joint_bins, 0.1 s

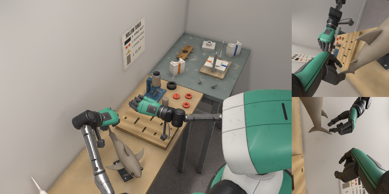R joints 34 43 -46 114 -27 -38 25, 609 -133 171, 88 -26 -39, 45 72 53, 16, tips 15 25 125, 15 68 125, 6 43 74, -10 40 66, -21 39 60. L joints 64 15 -35 68 77 -83 -83, 607 31 157, 37 -18 -91, 31 95 -6, 11, tips 15 -29 124, 15 -65 125, 7 -44 74, -10 -40 66, -21 -39 59. Torso joints 274. Base. Camera -6 491 1056, 48 -54 -69, -75 -66 -1

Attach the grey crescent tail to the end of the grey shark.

128 128 128 128 128 128 128 41 128 128 128 128 128 128 128 128 128 128 128 128 128 128 128 135 128 130 129 131 121 134 41 128 130 128 128 127 128 128 128 128 128 128 128 128 128 128 128 128 128 128
